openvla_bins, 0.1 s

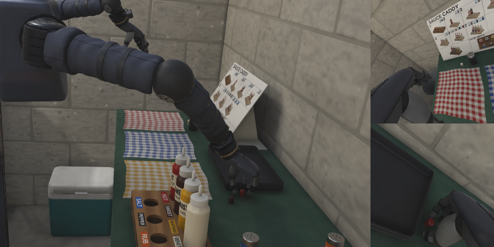R 174 207 1250, -9 94 33, 100 8 4, 14, tips 15 26 124, 15 68 125, 6 43 75, -10 40 66, -21 39 60. L -208 -282 1680, -9 94 32, -77 15 -62, 96, tips 15 12 123, 21 -106 124, 4 -106 125, -13 -107 122, -28 -104 102. Base. Camera 605, 9 -94 -33

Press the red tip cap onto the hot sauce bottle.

128 128 128 128 128 128 22 128 128 128 128 128 128 128 128 128 128 128 128 128 128 128 128 128 128 128 128 128 255 128 128 128 128 128 128 128 128 128 128 128 128 128 128 128 128 128 128
